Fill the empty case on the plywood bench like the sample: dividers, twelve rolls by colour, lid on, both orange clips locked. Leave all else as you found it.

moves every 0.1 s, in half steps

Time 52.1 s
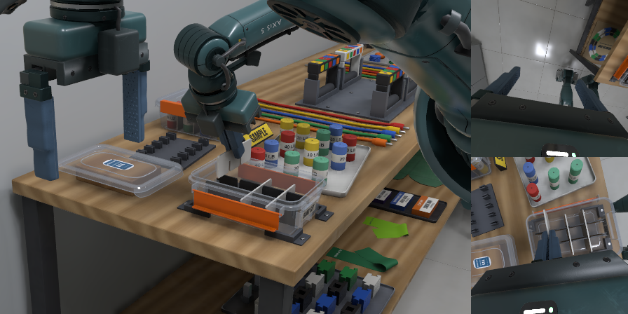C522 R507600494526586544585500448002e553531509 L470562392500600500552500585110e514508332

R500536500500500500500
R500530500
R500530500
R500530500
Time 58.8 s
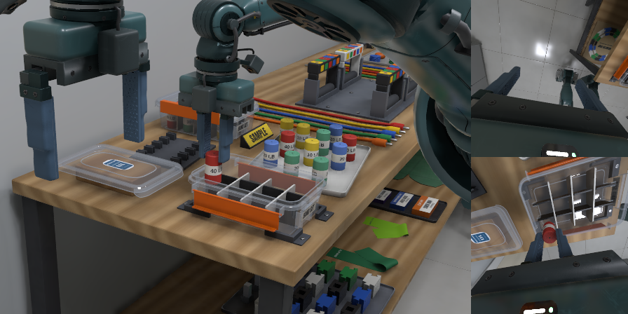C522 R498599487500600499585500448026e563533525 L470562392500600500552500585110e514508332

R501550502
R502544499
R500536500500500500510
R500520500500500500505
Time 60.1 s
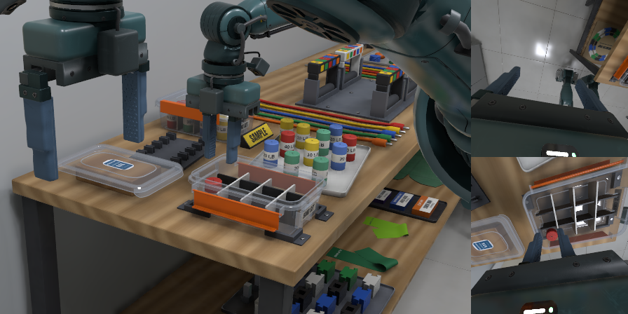C522 R502600494500600500585500448031e567532530 L470562392500600500552500585110e514508332

R551496586500500500500
R553502589
R552502588500500500503
R552504588
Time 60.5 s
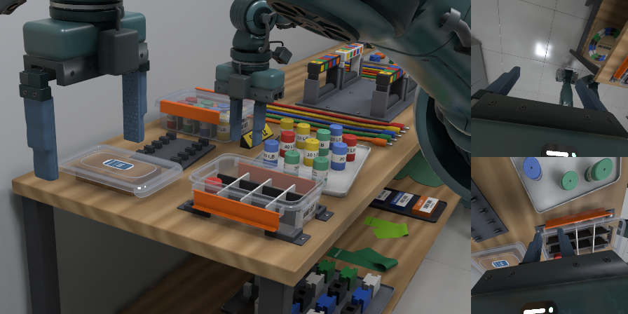C522 R513599514499600499585500448034e582531542 L470562392500600500552500585110e514508332

R552506588502500499505
R552506588
R551508589500500500505e564502526
R553510589
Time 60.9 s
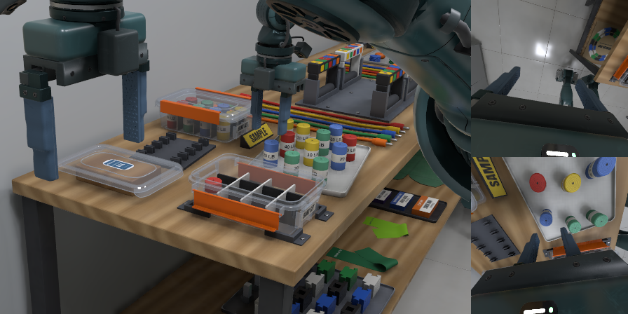C522 R524601533499600500585501448044e597533550 L470562392500600500552500585110e514508332

R550508584
R542508573
R531506553
R518504529
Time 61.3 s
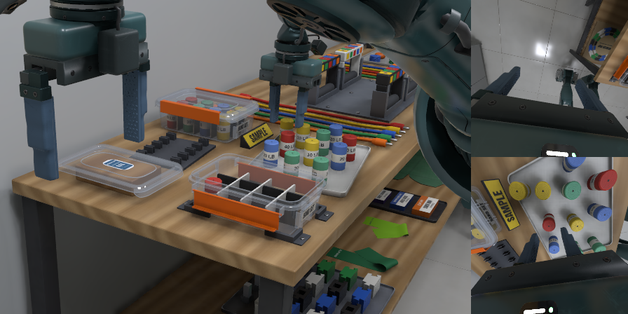C522 R532602547499600499585501448044e608535553 L470562392500600500552500585110e514508332

R505500509502500499503
hold
hold
R500500500
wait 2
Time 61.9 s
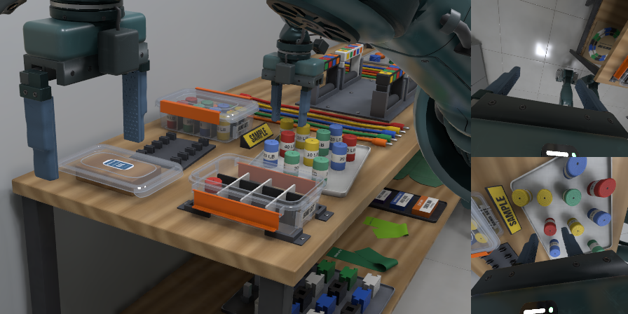C522 R534602550499600500585501448047e609535553 L470562392500600500552500585110e514508332

R500518500500500500493
R501534497
R501536497
R501528497
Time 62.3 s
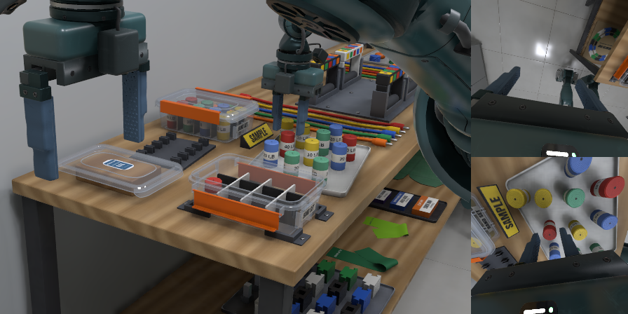C522 R534608549499600500585500448040e608537553 L470562392500600500552500585110e514508332

R500516500
hold
R500500500
R500500500500500500482
hold
R500498500
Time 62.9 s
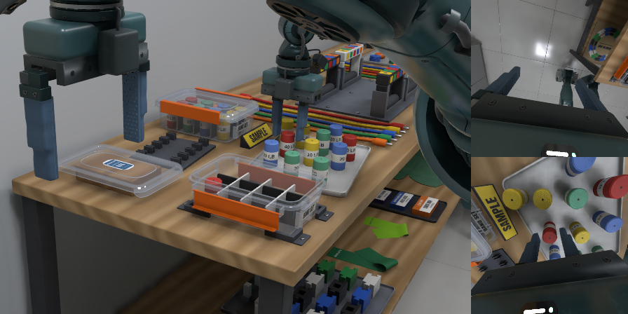C522 R534610550499600500585501448040e608538553 L470562392500600500552500585110e514508332

hold
hold
hold
hold
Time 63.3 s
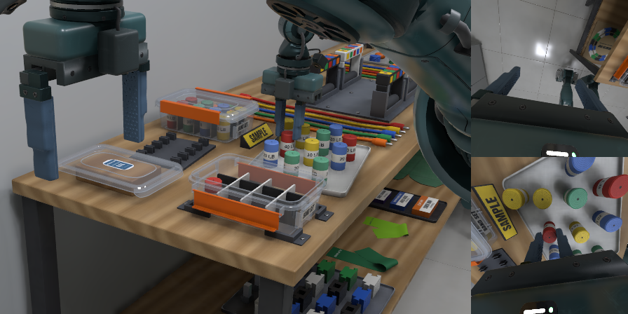C522 R534610549499600500585501448026e608538553 L470562392500600500552500585110e514508332

hold
hold
R500500500500500500495
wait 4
R500466500
R499432498
R492414490e497462495
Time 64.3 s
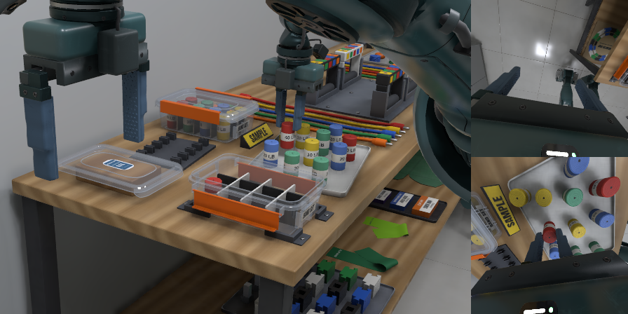C522 R534602549499600500585501448026e609535553 L470562392500600500552500585110e514508332

R486418478
R470446450
R456480424
R448498412
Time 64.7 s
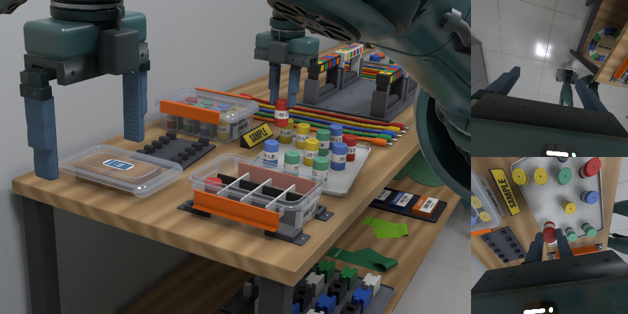C522 R528591539499600500585501448026e603529551 L470562392500600500552500585110e514508332

R448502412
R448500412e431486469
R448500410
R449500411
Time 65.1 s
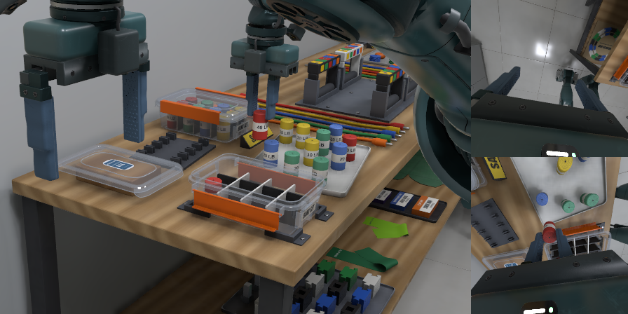C522 R517591520500600500585500448026e588527544 L470562392500600500552500585110e514508332

R449502414
R448502412
R450504416
R463516436
